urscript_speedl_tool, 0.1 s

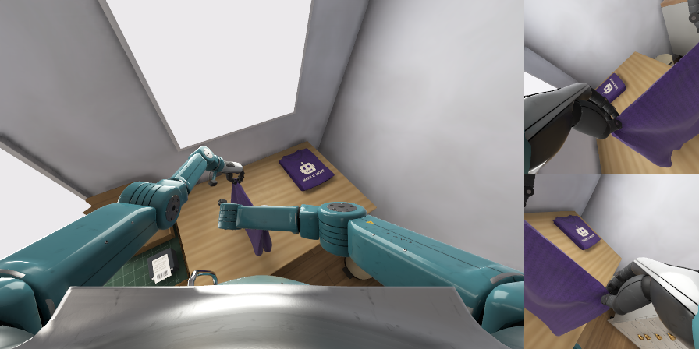R -4 650 272, 0 100 0, 86 0 50, 2, tips 17 40 123, 21 57 125, 5 57 125. L -117 649 467, 0 100 0, -86 0 -50, 0, tips 17 -41 123, 21 -57 125, 4 -56 125. Base. Head 0 52. Camera 1037, 0 79 62, 100 0 0

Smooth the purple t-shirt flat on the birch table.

speedl(in_tool([0.000, 0.000, 0.000, 0.00, 0.00, 0.00]), a=5) # right
rq_move(255) # right
set_thumb([0.000, 0.000, 0.000]) # right
set_index([0.000, 0.000, 0.000]) # right
set_middle([0.000, 0.000, 0.000]) # right
speedl(in_tool([0.000, 0.000, 0.000, 0.00, 0.00, 0.00]), a=5) # left
rq_move(255) # left
set_thumb([0.000, 0.000, 0.000]) # left
set_index([0.000, 0.000, 0.000]) # left
set_middle([0.000, 0.000, 0.000]) # left
set_base([0.000, 0.000, 0.00])
set_head([0.00, 0.00])
